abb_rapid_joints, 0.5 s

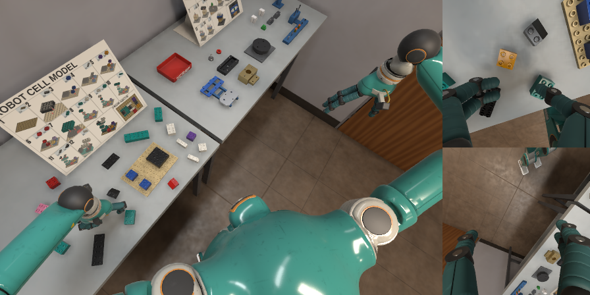R joints 104 102 -59 110 119 -112 -27, 333 -383 344, 1 0 -100, 40 92 0, 126, tips 0 -75 146, 12 74 147, -12 74 147. L joints 73 109 -82 128 -88 64 -46, 305 416 53, 0 0 -100, 13 -99 0, 54, tips 0 39 138, 12 -32 132, -12 -32 132. Torso joints 474. Base. Camera 96 189 875, 38 -24 -89, -32 -94 12
T_ROB_R: MoveAbsJ [104.2,102.3,-59.1,109.6,118.9,-112.3,-27.4], vmax, fine, tool0;
T_ROB_R: g_MoveTo 126.1;
T_ROB_R: Set_thumb [0.0,-74.9,145.6];
T_ROB_R: Set_index [11.5,73.6,146.7];
T_ROB_R: Set_middle [-11.5,73.6,146.7];
T_ROB_L: MoveAbsJ [72.6,108.9,-82.1,128.1,-87.8,63.8,-46.3], vmax, fine, tool0;
T_ROB_L: g_MoveTo 54.4;
T_ROB_L: Set_thumb [0.0,39.1,138.2];
T_ROB_L: Set_index [11.5,-32.4,131.5];
T_ROB_L: Set_middle [-11.5,-32.2,131.9];
Set_torso [473.8];
Set_base [0.0,0.0,0.0];

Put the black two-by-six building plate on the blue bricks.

T_ROB_R: MoveAbsJ [104.2,102.3,-59.1,109.6,118.8,-112.4,-27.4], vmax, fine, tool0;
T_ROB_L: MoveAbsJ [66.0,120.3,-87.2,131.3,-88.2,53.6,-71.1], vmax, fine, tool0;
T_ROB_L: g_MoveTo 45.7;
T_ROB_L: Set_thumb [0.0,31.8,132.8];
T_ROB_L: Set_index [11.5,-29.0,129.8];
T_ROB_L: Set_middle [-11.5,-29.4,129.9];
